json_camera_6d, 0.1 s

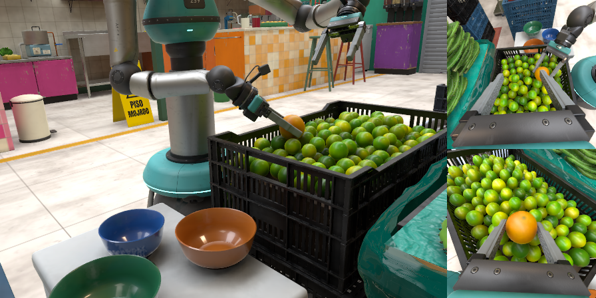R 183 -53 897, 83 53 19, 2 31 -95, 64. L 272 -228 855, -42 82 -39, -74 -6 67, 80. Camera 783, -5 -95 -31
{"right": {"position": [0.183, -0.053, 0.897], "rotation": [0.559, -0.792, -0.246, 0.022, 0.310, -0.950], "gripper": 0.064}, "left": {"position": [0.272, -0.228, 0.855], "rotation": [-0.522, -0.570, -0.635, -0.743, -0.062, 0.667], "gripper": 0.080}}

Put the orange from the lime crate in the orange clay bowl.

{"right": {"position": [0.182, -0.060, 0.893], "rotation": [0.559, -0.792, -0.246, 0.022, 0.310, -0.950], "gripper": 0.061}, "left": {"position": [0.272, -0.228, 0.855], "rotation": [-0.522, -0.570, -0.635, -0.743, -0.062, 0.667], "gripper": 0.080}}
